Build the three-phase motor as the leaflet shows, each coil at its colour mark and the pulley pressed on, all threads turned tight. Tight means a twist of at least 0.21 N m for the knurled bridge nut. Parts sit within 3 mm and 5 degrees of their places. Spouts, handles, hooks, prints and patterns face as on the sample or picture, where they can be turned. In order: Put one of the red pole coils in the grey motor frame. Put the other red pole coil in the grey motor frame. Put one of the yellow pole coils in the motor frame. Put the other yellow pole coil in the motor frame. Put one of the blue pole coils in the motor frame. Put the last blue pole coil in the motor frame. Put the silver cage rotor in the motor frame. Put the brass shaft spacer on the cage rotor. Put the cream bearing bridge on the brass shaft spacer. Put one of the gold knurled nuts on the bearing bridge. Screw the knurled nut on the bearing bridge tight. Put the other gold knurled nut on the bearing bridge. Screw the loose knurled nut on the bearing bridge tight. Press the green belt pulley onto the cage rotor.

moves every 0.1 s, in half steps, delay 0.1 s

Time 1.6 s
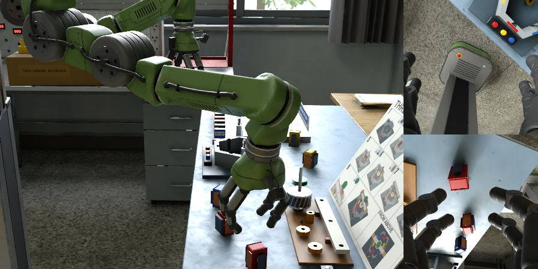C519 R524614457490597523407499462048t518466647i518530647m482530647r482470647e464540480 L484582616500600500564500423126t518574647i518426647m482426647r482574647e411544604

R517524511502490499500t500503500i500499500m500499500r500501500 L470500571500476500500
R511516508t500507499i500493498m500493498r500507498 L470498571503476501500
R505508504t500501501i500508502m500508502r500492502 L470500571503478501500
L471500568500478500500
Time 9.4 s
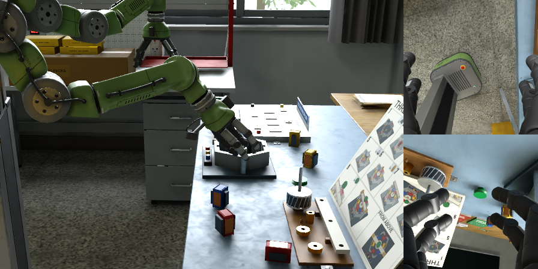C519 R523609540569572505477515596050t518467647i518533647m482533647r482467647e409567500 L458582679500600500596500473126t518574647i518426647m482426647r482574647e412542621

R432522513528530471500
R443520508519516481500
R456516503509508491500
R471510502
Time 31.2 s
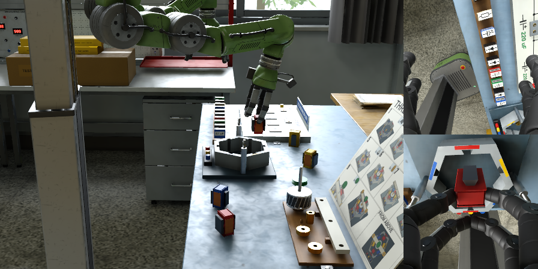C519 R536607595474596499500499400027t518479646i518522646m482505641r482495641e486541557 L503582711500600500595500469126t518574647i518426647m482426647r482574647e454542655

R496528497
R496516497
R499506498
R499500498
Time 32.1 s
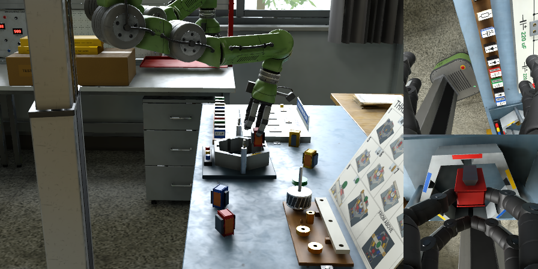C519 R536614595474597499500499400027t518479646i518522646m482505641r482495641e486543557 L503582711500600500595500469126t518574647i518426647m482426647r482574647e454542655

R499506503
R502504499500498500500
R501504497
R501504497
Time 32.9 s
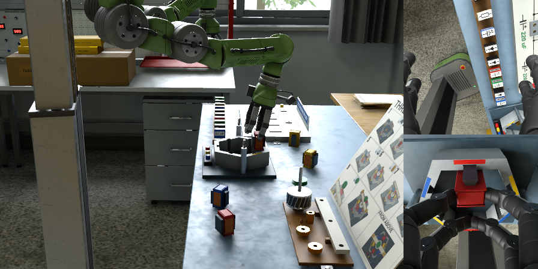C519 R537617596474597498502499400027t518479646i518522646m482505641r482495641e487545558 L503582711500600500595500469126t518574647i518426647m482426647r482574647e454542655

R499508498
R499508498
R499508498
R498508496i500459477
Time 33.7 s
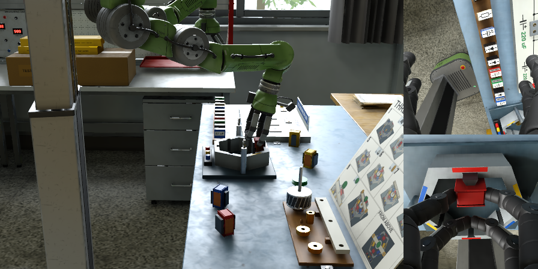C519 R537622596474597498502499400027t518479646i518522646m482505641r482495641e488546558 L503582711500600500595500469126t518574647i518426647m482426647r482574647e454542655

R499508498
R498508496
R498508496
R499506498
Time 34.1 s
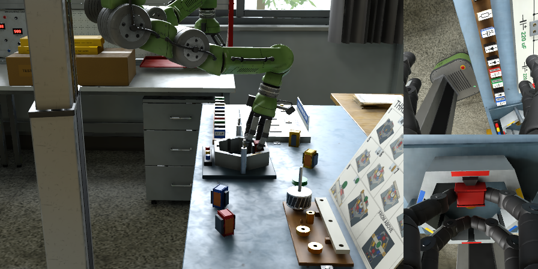C519 R537625596474597498502499400027t518479646i518522646m482505641r482495641e488547559 L503582711500600500595500469126t518574647i518426647m482426647r482574647e454542655

R499502498
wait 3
R497500499t500521492i500467484m500485491r500515491
Rt500507498i500488497m500494498r500506498
R497498499t500499500i500500501m500501500r500499500
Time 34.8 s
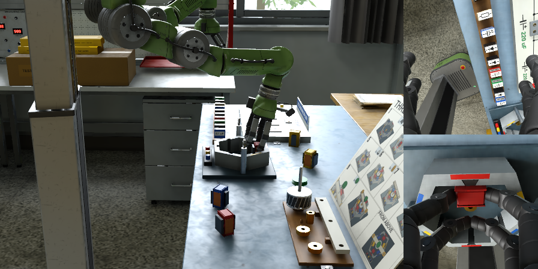C519 R537625596475597498502499400028t518478646i518522646m482505641r482495641e488548559 L503582711500600500595500469126t518574647i518426647m482426647r482574647e454542655

R499496498t500499500i500501500
R498490496t500499500i500501500m500501500r500499500
R498478496t500499500i500502500m500502500r500498500
R502462492t500495499i500505499m500508501r500492501
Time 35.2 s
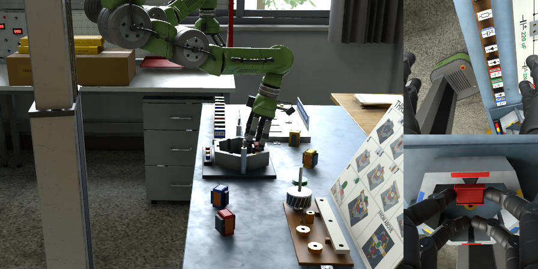C519 R537623596475597498502499400033t518475647i518524647m482508642r482492642e488547558 L503582711500600500595500469126t518574647i518426647m482426647r482574647e454542655

R509450484500502500500t500493499i500506499m500515503r500485503
R523454467500516500500t500496500i500503500m500516504r500484504
R536468449498536501500t500500501m500513503r500487503
R544484438499560503500m500508502r500492502
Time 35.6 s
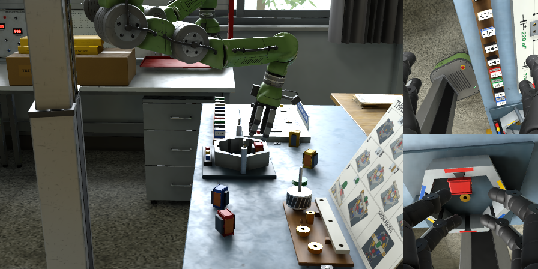C519 R542614589475597502488499401043t518470646i518529647m482524645r482476645e489544555 L502582711500600500595500469126t518574647i518426647m482426647r482574647e454542655

R549492435500582500500
R546496437500592500500
R539498441500594500500
R531500443500594500500
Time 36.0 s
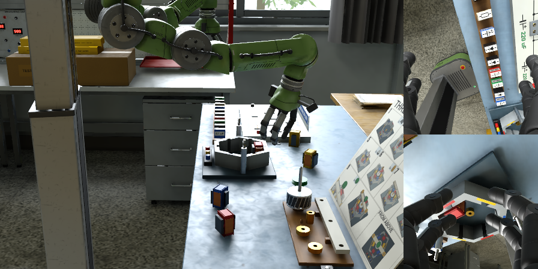C519 R553613576480597517430499429042t518471647i518529647m482527646r482472646e490548548 L503582711500600500595500469126t518574647i518426647m482426647r482574647e454542655

R524500444499596498500e475520470
R515500444499596498500
R507500444500596500500
R498502445500596500500
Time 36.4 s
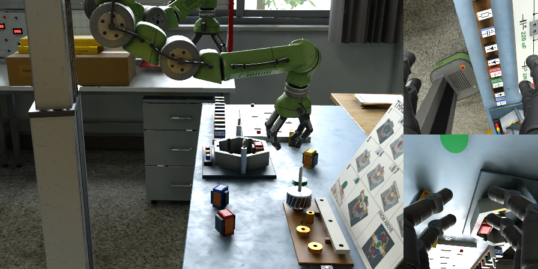C519 R557613564497597526400499494042t518471647i518529647m482528646r482472646e482553542 L503582711500600500595500469126t518574647i518426647m482426647r482574647e454542655

R494502446500596500500
R489502449500594500500
R485502451500596500500
R482502453500596500500
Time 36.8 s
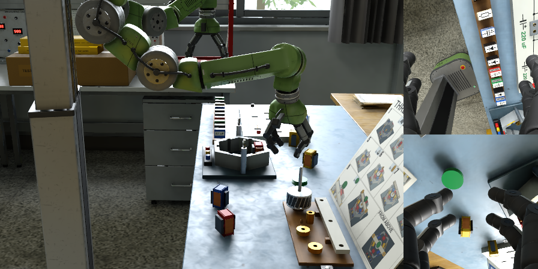C519 R556614553515596521421499562042t518471647i518529647m482528646r482472646e469558539 L503582711500600500595500469126t518574647i518426647m482426647r482574647e454542655

R480502454498596501500
R476504456498596501500
R477502458500596500500
R476504459500596500500
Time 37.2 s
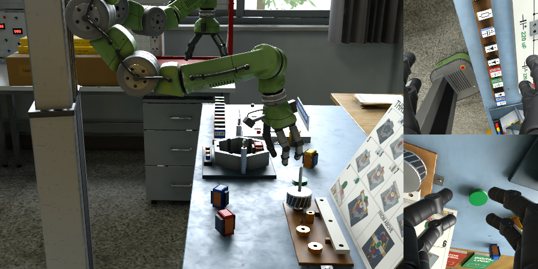C519 R552614543525597506482499598042t518471647i518529647m482528646r482472646e459561539 L503582711500600500595500469126t518574647i518426647m482426647r482574647e454542655

R476502459500596500500
R475502457500598500500
R473502458500596500500e496498500
R471504459498596501500e503498501
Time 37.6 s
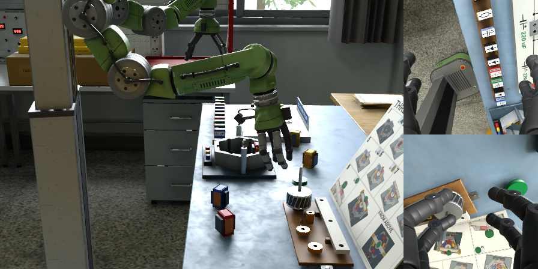C519 R546615533523597487552499585042t518471647i518529647m482528646r482472646e455561539 L503582711500600500595500469126t518574647i518426647m482426647r482574647e454542655

R471504459499596503500e509500500
R470504457501596502500e513502500
R469502455500596500500e516502500
R467502454500596500500e518502500
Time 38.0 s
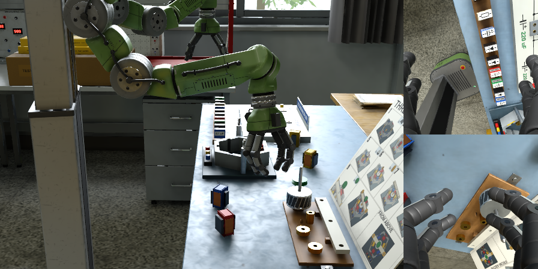C519 R540616524508597476596499528042t518471647i518529647m482528646r482472646e458562539 L503582711500600500595500469126t518574647i518426647m482426647r482574647e454542655

R464504454500596500500e520500499
R462504450499596503500e520500496
R457502446499596503500e520498494
R454502443500594500500e514498492
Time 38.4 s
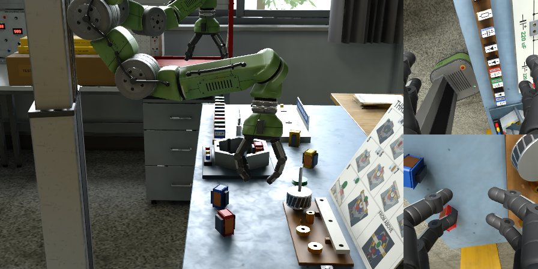C519 R531617513489597477590500456042t518471647i518529647m482528646r482472646e462562538 L503582711500600500595500469126t518574647i518426647m482426647r482574647e454542655

R451504442500588500500
R448506441498570501500
R451504442498550501500
R456502451500528500500
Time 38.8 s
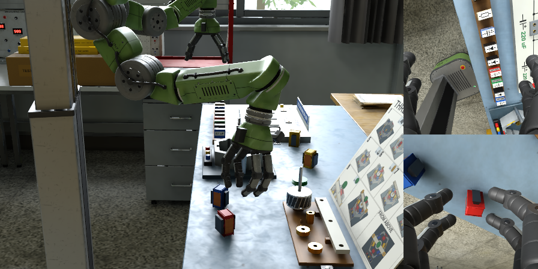C519 R520618500479597486554500416042t518471647i518529647m482528646r482472646e462562537 L503582711500600500595500469126t518574647i518426647m482426647r482574647e454542655

R462502459
R472502469
R483502482
R491500491
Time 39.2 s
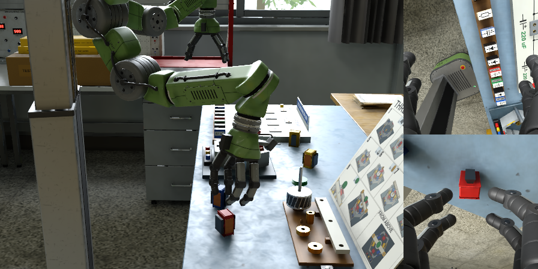C519 R514618494478597487551500414042t518471647i518529647m482528646r482472646e459562537 L503582711500600500595500469126t518574647i518426647m482426647r482574647e454542655

hold
hold
hold
R489514497498506501500
R480528492499512503500
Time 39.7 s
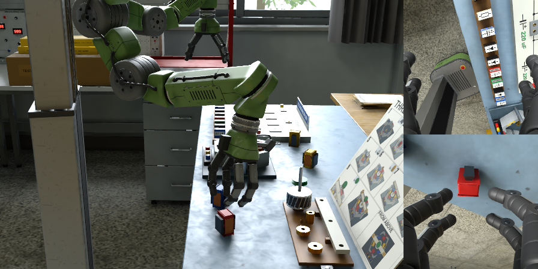C519 R513619493478597487551500414042t518471647i518529647m482528646r482472646e459563538 L503582711500600500595500469126t518574647i518426647m482426647r482574647e454542655

R478536493501512502500
R481538494500508500500
R489532497
R495520498
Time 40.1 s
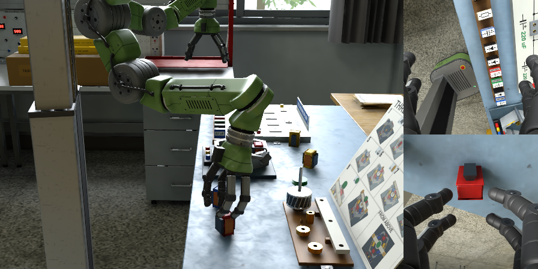C519 R509627492476596489544500410042t518471647i518529647m482528646r482472646e458565538 L503582711500600500595500469126t518574647i518426647m482426647r482574647e454542655

R497510499
hold
hold
hold
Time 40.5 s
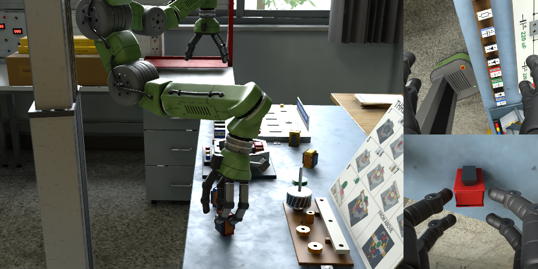C519 R509629492476596488544500410042t518471647i518529647m482528646r482472646e458566538 L503582711500600500595500469126t518574647i518426647m482426647r482574647e454542655

hold
hold
R498500501
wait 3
Rt500506500i500494500m500495501r500505501
Rt500512500i500488500m500490501r500510501
Rt500504499i500493498m500494499r500506499
Rt500512495i500482493m500482493r500518493
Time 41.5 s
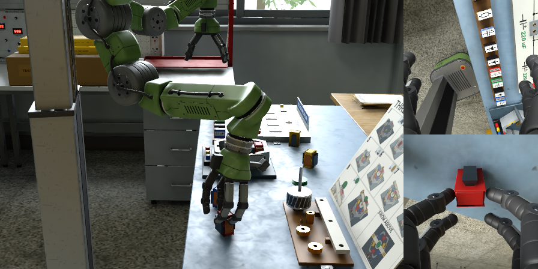C519 R509629492476596488544500410031t518477647i518524647m482522647r482478647e458566538 L503582711500600500595500469126t518574647i518426647m482426647r482574647e454542655

Rt500522490i500468485m500472486r500528486
Rt500528487i500462480m500468482r500532482
Rm500480489r500520489
Rt500529487i500460479m500480489r500520489
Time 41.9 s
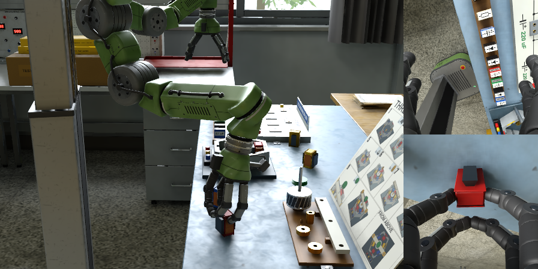C519 R509629492476596488544500410027t518479646i518522646m482505640r482495640e458566538 L503582711500600500595500469126t518574647i518426647m482426647r482574647e454542655

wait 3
R499476503
R503452510500496500500
R519440535500480500500
R534438563500464500500
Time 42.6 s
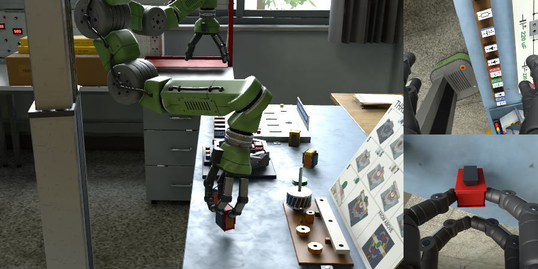C519 R510622494477596487547500412027t518479646i518522646m482505640r482495640e457564539 L503582710500600500595500469126t518574647i518426647m482426647r482574647e454542655

R544446586502450499500
R548458599502442499500
R549466608500436500500
R544470612503430501500
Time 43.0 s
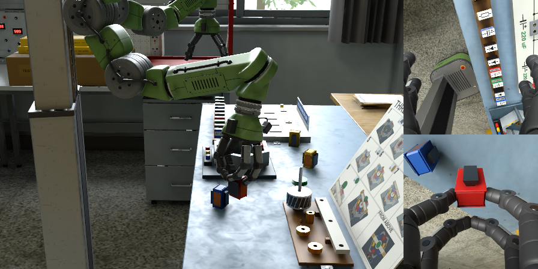C519 R520612513483596479577500436027t518479646i518522646m482505640r482495640e455560539 L503582711500600500595500469126t518574647i518426647m482426647r482574647e454542655

R533474616503422501500
R519478617503414501500
R501482613502408499500
R484486606503404501500
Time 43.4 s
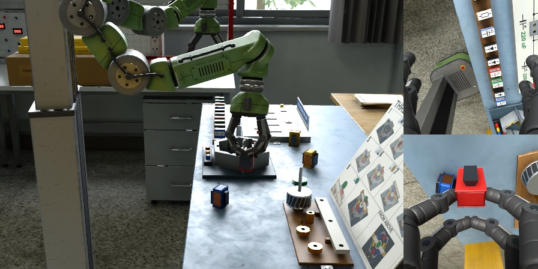C519 R527607538497596473600501492027t518479646i518522646m482505640r482495640e453559539 L503582711500600500595500469126t518574647i518426647m482426647r482574647e454542655

R469492598503404501500
R460496591503404501500
R461502593503402501500
R469506598503404501500
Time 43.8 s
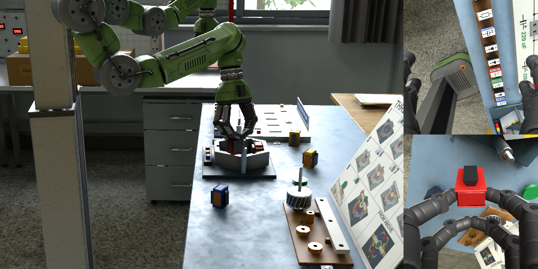C519 R521606560515596478580501560027t518479646i518522646m482505640r482495640e446559533 L502582711500600500595500469126t518574647i518426647m482426647r482574647e454542655

R480510603503410501500
R495512605503418501500
R504512596503432501500
R507510580503446501500
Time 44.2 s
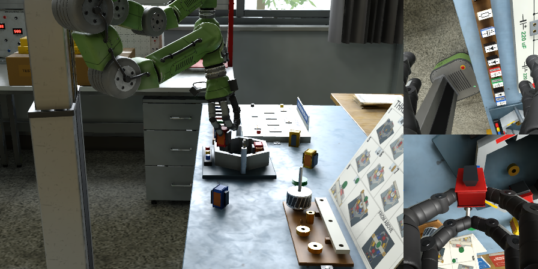C519 R518608582525596491528502596027t518479646i518522646m482505640r482495640e450561534 L503582711500600500595500469126t518574647i518426647m482426647r482574647e454542655

R506512562503458501500
R505514543503472501500
R502516524502484499500
R500514509502492499500
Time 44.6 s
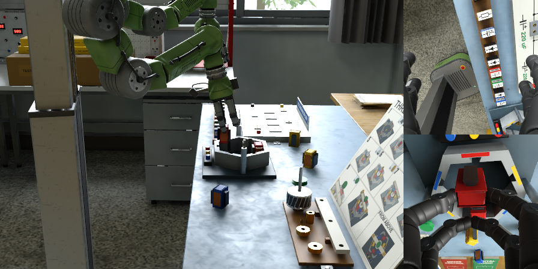C519 R520612595526597499501501600027t518479646i518522646m482505640r482495640e454562538 L503582711500600500595500469126t518574647i518426647m482426647r482574647e454542655

R500508500
hold
hold
hold
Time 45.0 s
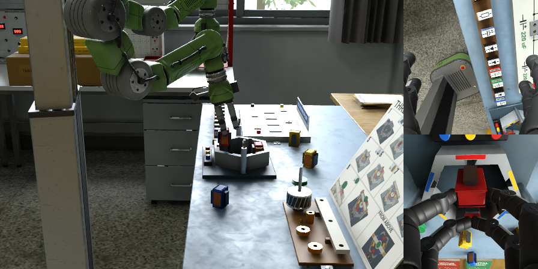C519 R520613595526596500499501600027t518479646i518522646m482505640r482495640e454563537 L503582711500600500595500469126t518574647i518426647m482426647r482574647e454542655

R497498499
R497502499502502499500
R497504499
R496504497
R496504497
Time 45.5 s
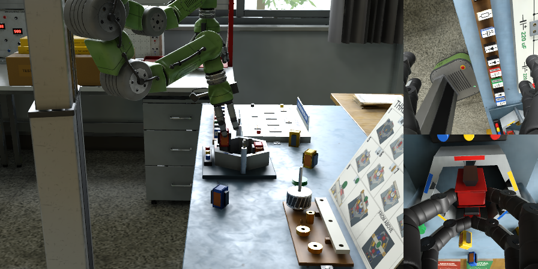C519 R520614596527596500500500600027t518479646i518522646m482505640r482495640e453563537 L503582711500600500595500469126t518574647i518426647m482426647r482574647e454542655

R496504497
R497506499
R497508499
R496508497
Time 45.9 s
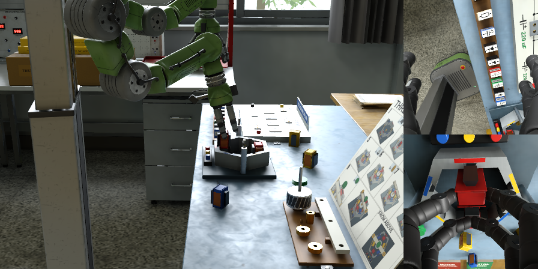C519 R519616596527596500500500600027t518479646i518522646m482505640r482495640e453563537 L503582711500600500595500469126t518574647i518426647m482426647r482574647e454542655

R496508497
R497508499
R499508498
R499508498
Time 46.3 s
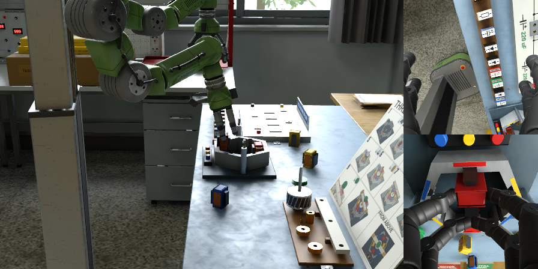C519 R519619596527596500500500600027t518479646i518522646m482505640r482495640e453564537 L503582711500600500595500469126t518574647i518426647m482426647r482574647e454542655

R499508498
R497508499
R497508499
R497508499
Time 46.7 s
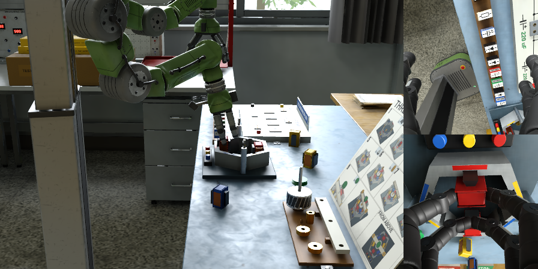C519 R519621596527596500500500600027t518479646i518522646m482505640r482495640e453564536 L503582711500600500595500469126t518574647i518426647m482426647r482574647e454542655

R499508498
R499508498
R499508498
R499508498
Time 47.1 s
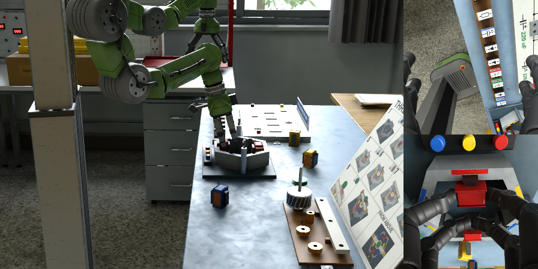C519 R519623596527596500500500600027t518479646i518522646m482505640r482495640e453565536 L503582711500600500595500469126t518574647i518426647m482426647r482574647e454542655

R497510499
R497508499
hold
hold
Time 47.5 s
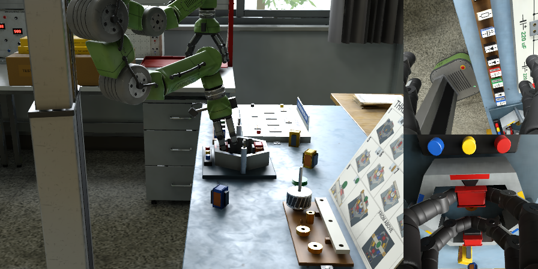C519 R519625596527596500500500600027t518479646i518522646m482505640r482495640e453565536 L503582711500600500595500469126t518574647i518426647m482426647r482574647e454542655

Rt500521492i500468486m500484492r500515492
Rt500507498i500488497m500494498r500506498
R499496498t500499500i500501500m500501500r500499500
R499494498t500499500
R499488498t500499499i500502499m500501499r500499499
R499478498t500499500i500502500m500502500r500498500
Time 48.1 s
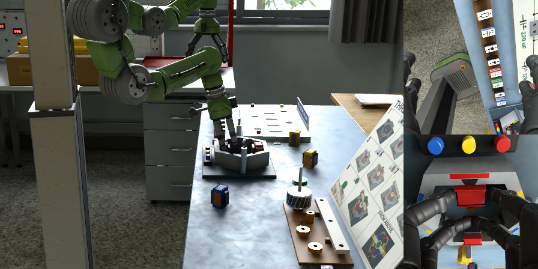C519 R519625596527596500500500600032t518476646i518524646m482507641r482493641e453565536 L503582711500600500595500469126t518574647i518426647m482426647r482574647e454542655

R505464497500502500500t500495500i500505500m500508502r500492502
R519452497500504500500t500494500m500515504r500485504
R552458495500512500500t500496500i500502500m500516504r500484504
R587474492500524500500t500500501m500513503r500487503
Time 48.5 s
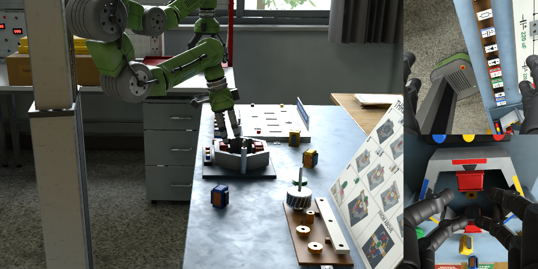C519 R523616595527596500502500600042t518471646i518528646m482517644r482483644e456564540 L502582711500600500595500469126t518574647i518426647m482426647r482574647e454542655

R608492490501534502500t500501500m500508502r500492502
R620504490500540500500t500501500
R623508489500544500500
R621508490500542500500
